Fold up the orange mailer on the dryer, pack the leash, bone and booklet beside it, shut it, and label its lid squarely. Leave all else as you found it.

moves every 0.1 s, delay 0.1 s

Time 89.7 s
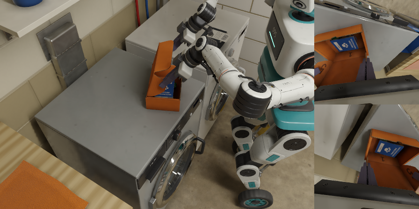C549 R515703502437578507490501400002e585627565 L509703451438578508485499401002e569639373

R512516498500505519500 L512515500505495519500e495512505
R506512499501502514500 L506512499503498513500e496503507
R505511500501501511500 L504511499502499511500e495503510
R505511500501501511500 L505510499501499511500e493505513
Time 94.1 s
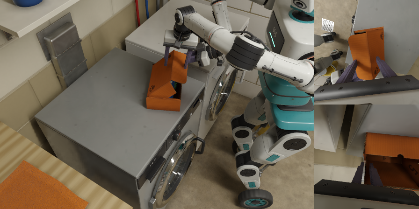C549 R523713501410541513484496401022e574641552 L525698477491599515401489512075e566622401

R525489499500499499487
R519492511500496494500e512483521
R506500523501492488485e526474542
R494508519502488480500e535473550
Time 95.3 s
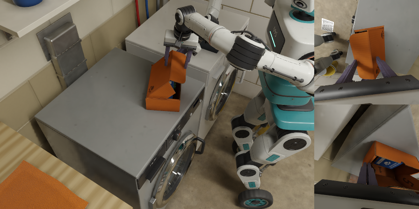C549 R519719504435575490514500401003e587635573 L525698476491598515401489512075e566622401

hold
hold
hold
hold
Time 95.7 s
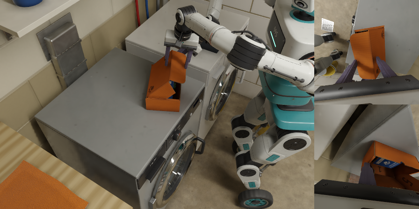C549 R519719504434575490515499401000e587635574 L525698476491598515401489512075e566622401

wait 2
L497501500
L496502500
L495502500
L496502501
hold
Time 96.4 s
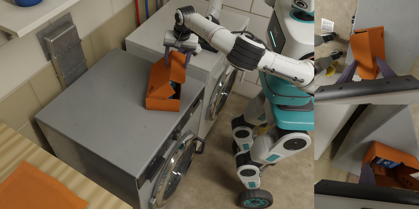C549 R519719504434575490515499401000e587635574 L524698476491599515401489512075e566622401

L498502501
hold
L495507500
L492515499500499499500
L489519499
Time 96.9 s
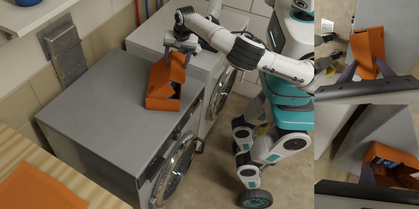C549 R519719504434575490515499401000e587635574 L524700476491599515401489512075e565624402

L489520500
L489519500500500500500
L488517501
L489516501
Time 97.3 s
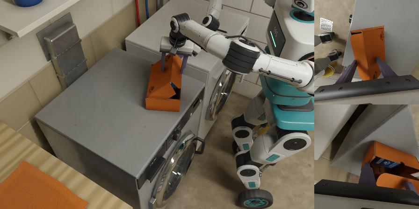C549 R519719504434575490515499401000e587635573 L520707476491599515401490511075e563629403

L491516501
L495516500
L498516500
L502517500500500499497
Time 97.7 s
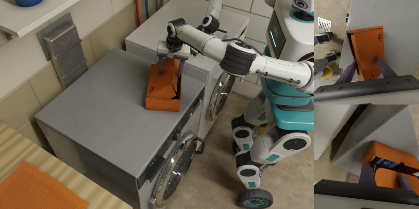C549 R519719504434575490515499401000e587635573 L517711477490598515401489511075e562631404

R501517503 L505518499500500499514
R503504511 L506516499e500501499
R507487521e519483515 L508513498499500497532
R513474533e531489528 L509508499499500497500
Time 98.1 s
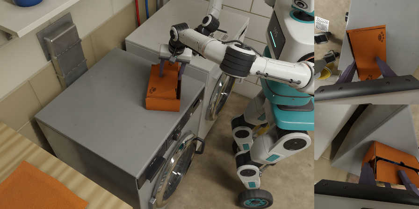C549 R519719505435575489515499401000e588635574 L519715476489598516401487511084e563630403

R518469536e539498536 L511503499
R515482527e530500526 L509507499
R506494511 L504511499
L503515499
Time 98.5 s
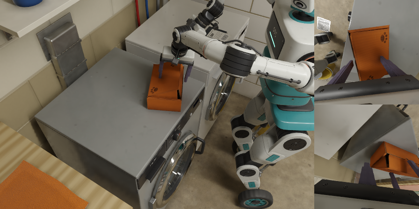C549 R526708519436576490515499401000e603632588 L522717476490598515401488511105e563630402

L501515499
L500514500
L500513500
L500510500
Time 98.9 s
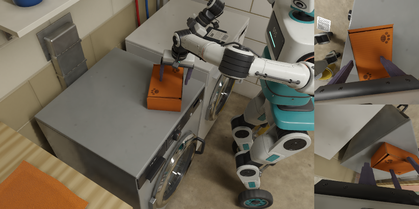C549 R526708519436576491514500401000e603632587 L523722476490598515401489511105e562633403

L500508500
R499502500
hold
hold
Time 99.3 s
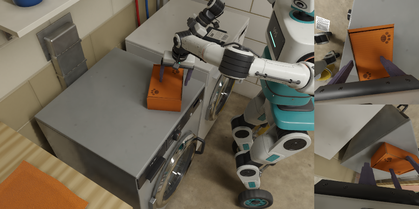C549 R526708519436576491514500401000e603632587 L523723476489598515401487511105e562632403

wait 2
R498502501
hold
R498501501
hold
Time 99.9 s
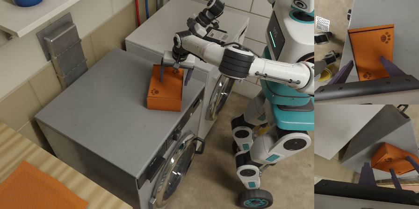C549 R526709519436576491514500401000e603632587 L523723476489598515401487511105e562632403

hold
L500490499500502497500
L499473496500505498480
L494468488499517500500
L491476478496531502460
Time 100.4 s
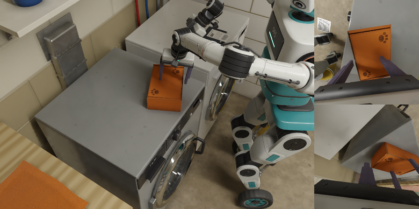C549 R525709519436577491514500401000e603632587 L522715475491598515402488518105e563630400

L489486473495538503460
L487493471496540504460e501503484
L487495471496541504463
L488494471495541504460
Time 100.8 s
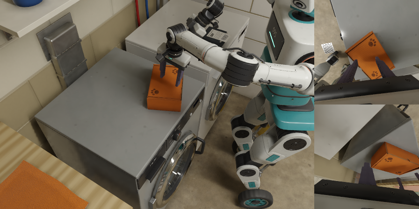C549 R525709519436577491514500401000e603632587 L517710462494599513429487569065e564632392

L488495471495541504460
L487495471495541505460
L487495471495541505460
L488495473495538504475
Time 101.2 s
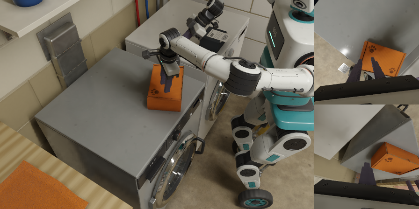C549 R525709519436577491514500401000e603632587 L511707450494599510484490598025e564635386

L493498483497524502500
hold
L500500500
hold
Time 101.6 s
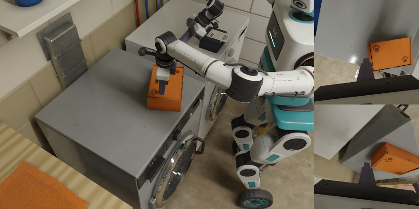C549 R526709519436577491514500401000e603632587 L509706444494599508513493599000e565635384

hold
hold
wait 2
L502499500
hold
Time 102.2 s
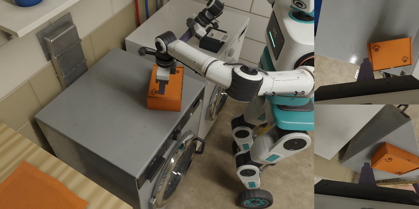C549 R525709519436577491514500401000e603632587 L509706444494600508513493599000e565635384

L501499500
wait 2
B499500499
B491500492
B478500479
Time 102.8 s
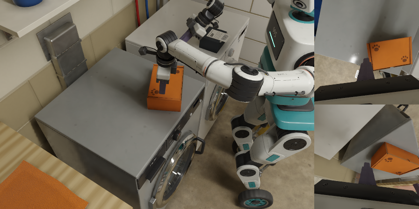C549 R526709520436577491514500401000e605632588 L509706444494600508513493599000e566635384

R502499501 L503499501 B463501466
L503498502 B452502455
R502499501 B446503450
B445503449
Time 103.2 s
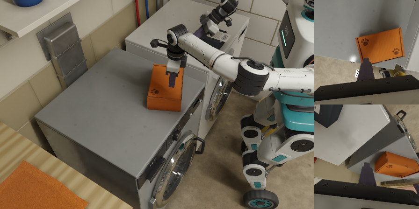C549 R550709532436577498503500400000e641632590 L525706459495600509525493597000e575635394

L500500500 B450502453
B459501461
R499501500 B472501474
R498501499 L498502499 B488501488
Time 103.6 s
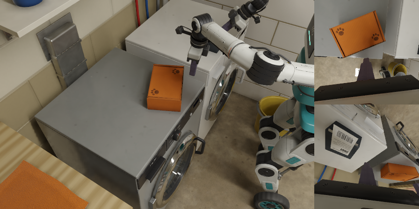C549 R581709542436576507489500401000e675632588 L547705473496600509537493593000e586635401

L497502498
R497502500 L497502499
hold
hold
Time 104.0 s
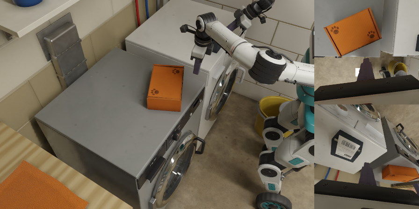C549 R582709542436577508488500401000e675632588 L547706473496600509538493592000e585635401

hold
hold
R495495505516492495511
R492490509532484491522
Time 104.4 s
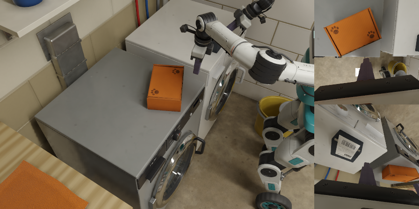C549 R583709542437577509490503401000e672630586 L547706473496600509538493592000e585635401

R496491508536481488500e470477474
R505496507536481486522e473482475
R515499507535481485500e475481471
R523502506533482483507e479482473
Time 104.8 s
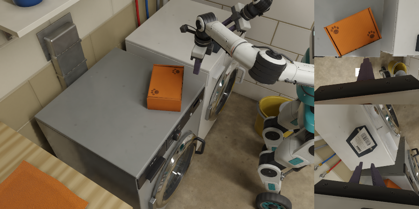C549 R583706546445576535523554419032e660620574 L547706473496600509538493592000e585635401

R536505506528486484500e487495487
R547507507522489487505
R552508508518491489500
R548508507515493490500
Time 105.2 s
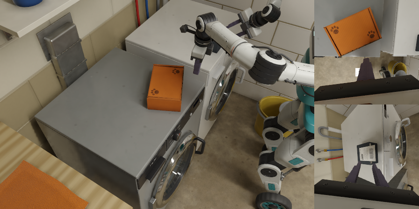C549 R600708549452570553552572453044e656618569 L547706473496600509538493592000e585635401

R529505504508497494500
R510502501502500498500
hold
hold
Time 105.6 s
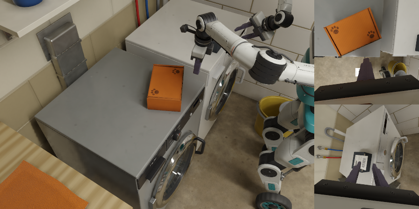C549 R611710550454567559559572464044e655617568 L547706473496600509538493592000e585635401

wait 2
R500500499
hold
R500500499
hold
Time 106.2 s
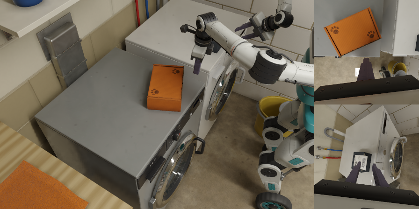C549 R611710550455567559559572463044e655617567 L547706473496600509538493592000e585635401

hold
R491514507502500503500e491519506
R483526514503501505500e484534508
R482524515502501504500e490531510
R483515513501500502494e498524510
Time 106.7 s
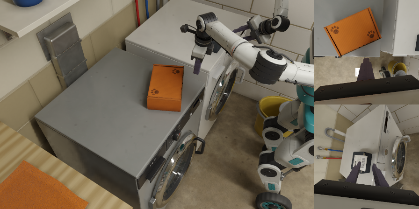C549 R606717554452563561555575465044e651628570 L547706473496600509538493592000e585635401

R484508512501500501500e502516509
R484504510e504512509
R488499507e506508509
R493494504e506504507
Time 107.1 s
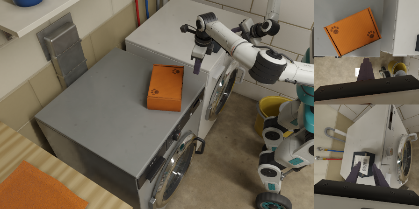C549 R599720559452562562554576466038e652634574 L547706473496600509538493592000e585635401

hold
R500498500
hold
R500500500500500500462
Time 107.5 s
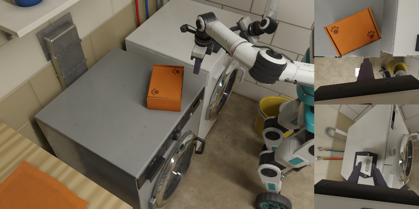C549 R598718559452562562555576466038e653634575 L547706473496600509538493592000e585635401

R500500500
hold
hold
hold
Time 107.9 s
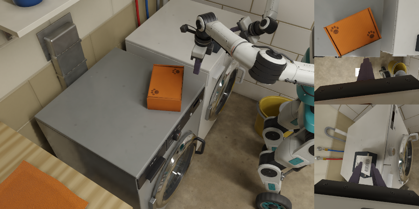C549 R599719558452563561555576465011e653634575 L548705473496599509538493592000e585635401

hold
hold
R500506501499500499500
hold
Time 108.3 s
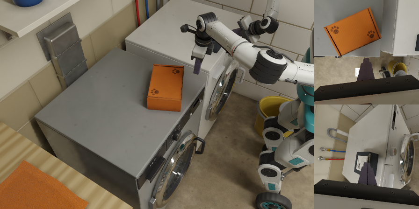C549 R598717559451561562553578466000e653634575 L548706473496599509538493592000e585635401

hold
R499500502498500497500
R498494502
R496486503498500497500
R494481504498500497500
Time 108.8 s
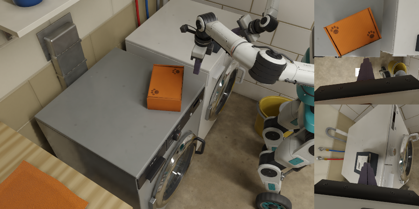C549 R598716559452563561555576465000e655632576 L547706473496600509538493592000e585635401

R494480505
R495479504499500498500
R495474502499500498500
R496468502499500498500
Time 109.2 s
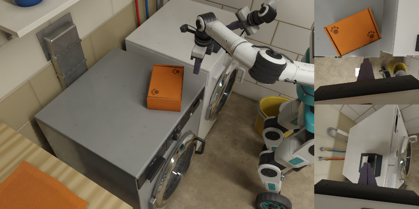C549 R595705561455567559558572463000e661626578 L547706473496600509538493592000e585635401

R498465502
R499466501499500499500e515483499
R500479500
hold
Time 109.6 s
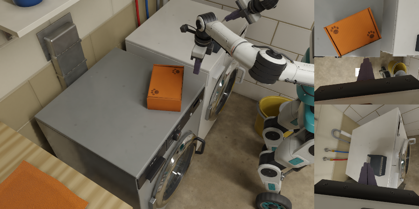C549 R594691562456568558560571462000e667619578 L547706473496600509538493592000e585635401

R499500501
hold
R500500500 B502500501
B509500509
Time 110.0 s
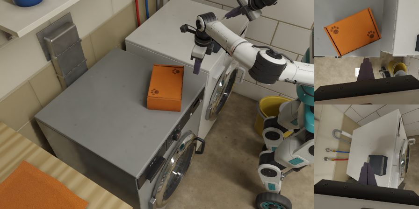C549 R594690562456568558560571462000e667619578 L547706473496600509538493592000e585635401

B523500523
B538501537
R496502499 L497503499 B549502547
B554503553
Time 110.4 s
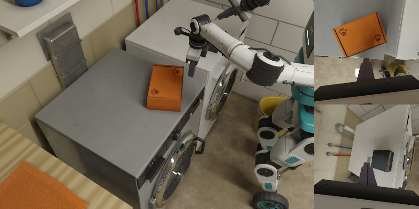C549 R574690557451568554562571467000e640619579 L535705465495599509530493595000e577635394

L500500499 B553503553
B546502547
B535501535
B521501521
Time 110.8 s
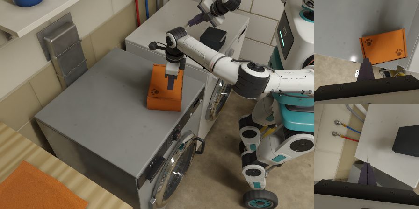C549 R538691543444569546567570477000e603619576 L514706446495600508515493599000e568635384

R502499501
R503499501 L502498501
hold
R500500501
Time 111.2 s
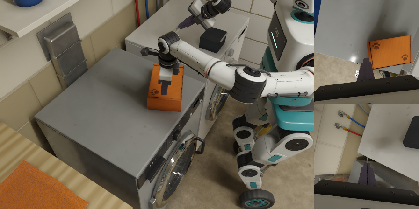C549 R534690541443568545567571479000e600619575 L512705443494599508513493599000e567635383

hold
hold
L500500500
hold
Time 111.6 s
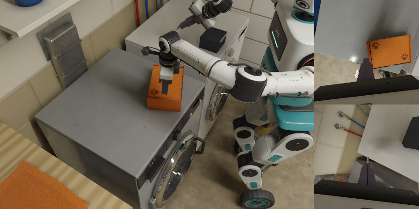C549 R534690541443568545567571479000e601619576 L512705443494600508513493599000e567635383

hold
hold
R491501478498484492500
R481503456495467485500
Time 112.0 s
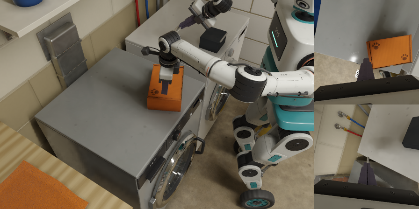C549 R534690541443568545567571479000e601619576 L512706443494600508513493599000e567635383

R479503448494461485500
R481503447494459487500
R483502447494458492500e497513505
R484502447492457497500e495517505
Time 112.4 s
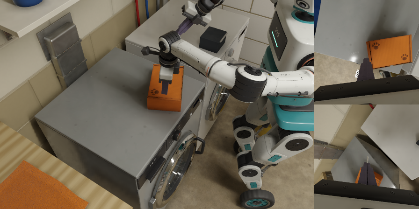C549 R526692520445583508583553517000e601623578 L512706443494600508513493599000e567635383

R486502449491457502500e493523506
R487503452490459506500
R489503457490462510500
R491502462490465513500
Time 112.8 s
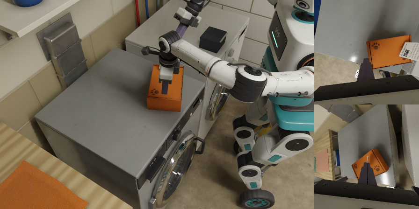C549 R519693495455579460553560560000e596636581 L512706443494600508513493599000e567635383

R493502467489468514500
R493502473490473514500
R495501485493484510500
R499500495
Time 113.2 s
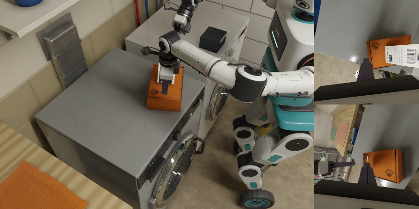C549 R515694482465563431511576564000e593651581 L512706443494600508513493599000e567635383

hold
hold
hold
hold
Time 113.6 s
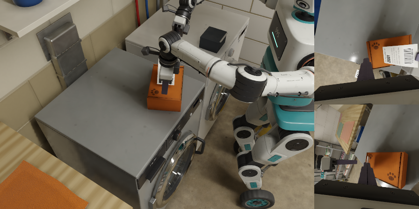C549 R515694481465562430508577563000e593651581 L512706443494600508513493599000e567635383

R501500500
hold
R501500500
hold
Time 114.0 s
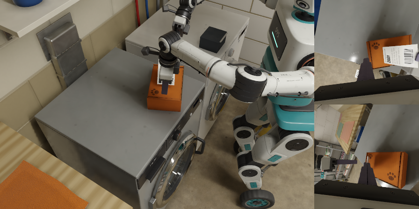C549 R516694481465562430508577563000e593651581 L512706443494600508513493599000e567635383

hold
R500514501496500501500
R500527503492500501500
R500530506491500501500
R500525508493501501500
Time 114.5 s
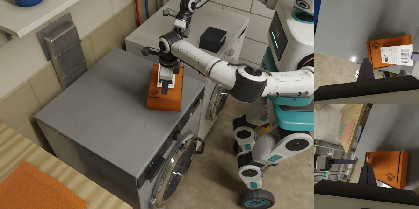C549 R516701482464556425508582557000e596660584 L512706443494600508513493599000e567635383

R501522507496500501500
R501520508497500501500e507514504
R501519508497500500500
R501517507496500500500
